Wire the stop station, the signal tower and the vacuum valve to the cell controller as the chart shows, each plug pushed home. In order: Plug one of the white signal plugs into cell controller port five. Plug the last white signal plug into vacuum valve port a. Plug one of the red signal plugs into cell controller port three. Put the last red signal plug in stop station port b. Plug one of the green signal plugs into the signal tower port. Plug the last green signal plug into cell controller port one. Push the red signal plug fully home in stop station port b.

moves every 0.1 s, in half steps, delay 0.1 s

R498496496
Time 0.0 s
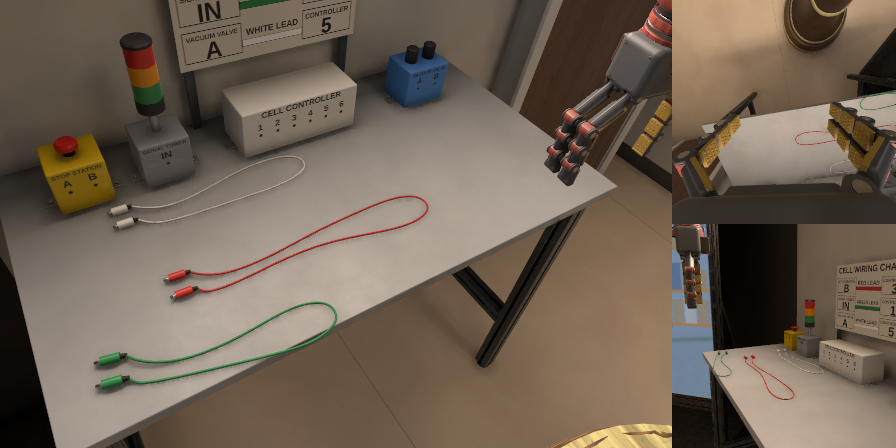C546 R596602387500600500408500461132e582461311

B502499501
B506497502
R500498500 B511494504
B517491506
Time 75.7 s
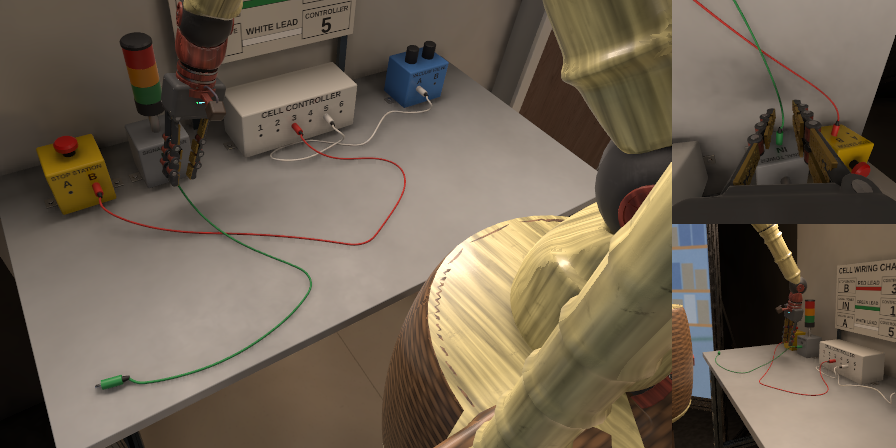C546 R441655431478596483426473438028e504509393

R499498409505464492500
R497498409505464492500
R497496407505464494500
R497494407506464497500
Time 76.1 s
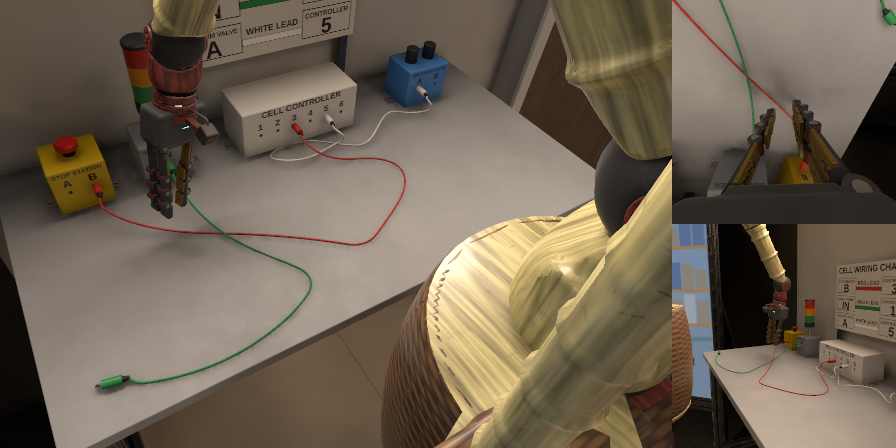C546 R440656412488598483444479420028e499505382

R497496407506464497500
R497496409506464497500
R495496411506464497500
R495496411506464497500
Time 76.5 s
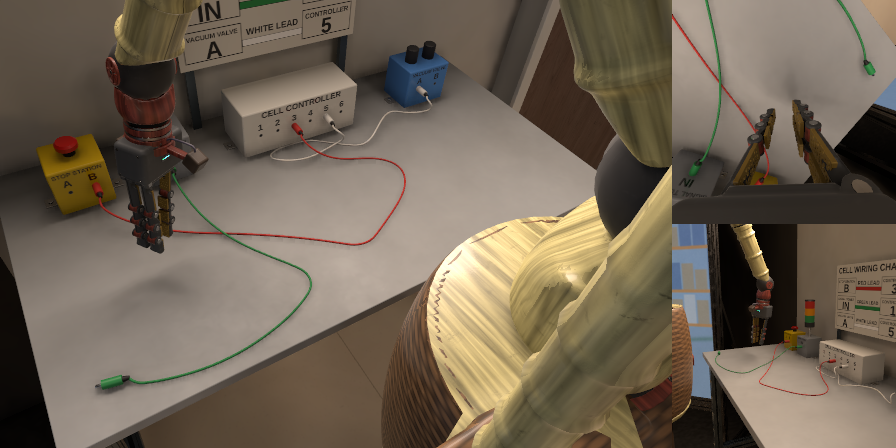C546 R438655392494599486467485407028e495501370

R497498409506464497500
R495496409508464499500
R495496409508464499500
R497498409506464501500
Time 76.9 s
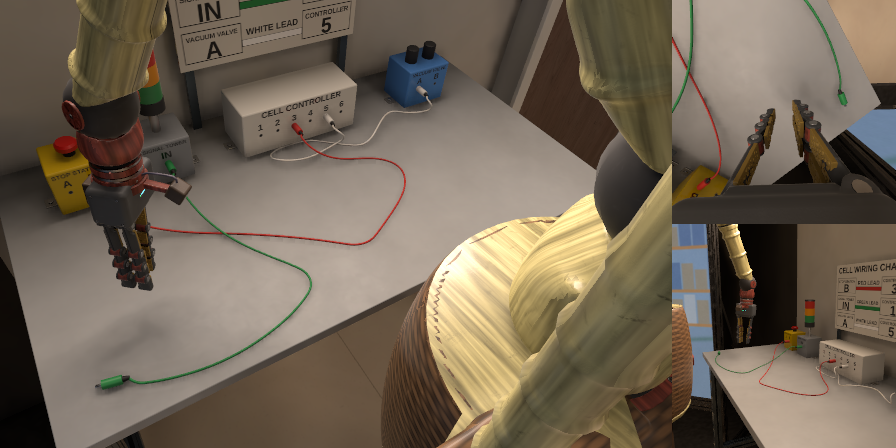C546 R437656373500600491493491401028e491498357

R495500409506464501500
R497508411506464501500
R494518413508464501500
R497526423506468503500
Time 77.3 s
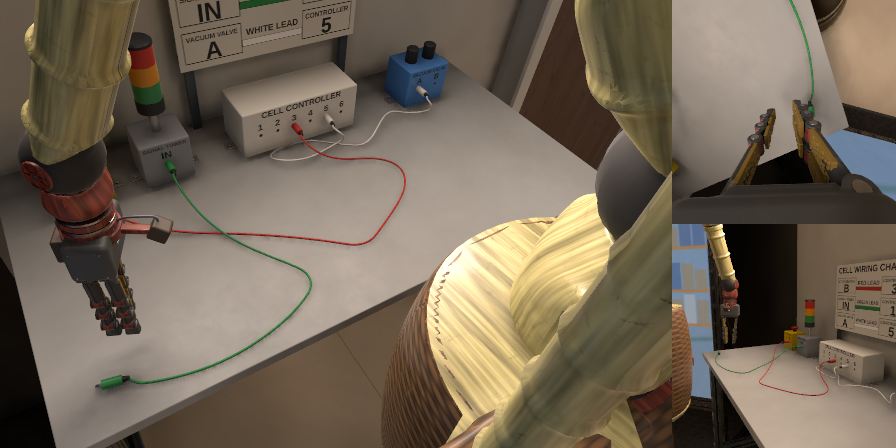C546 R435658355501600497519497402028e487498344

R498530438506472503500
R500526456504480502500
R501518472502490502500
R501508486500496502500
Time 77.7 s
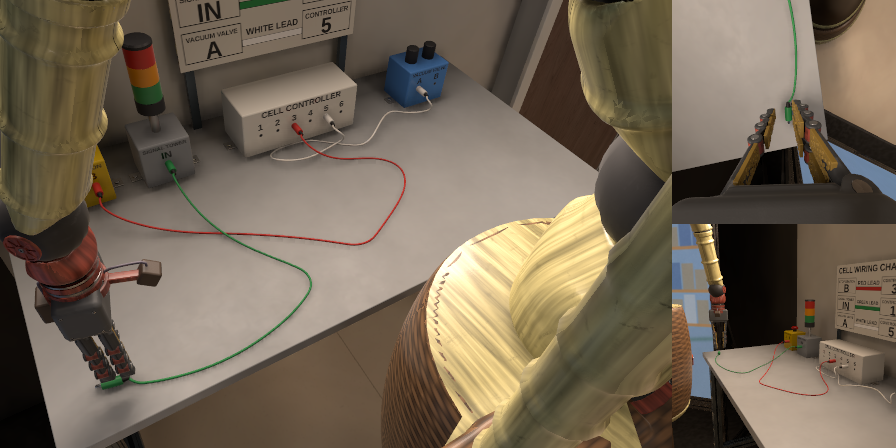C546 R434664344500600500534500406028e484502337

R503502492
Re482508498
R502498498
R502498498
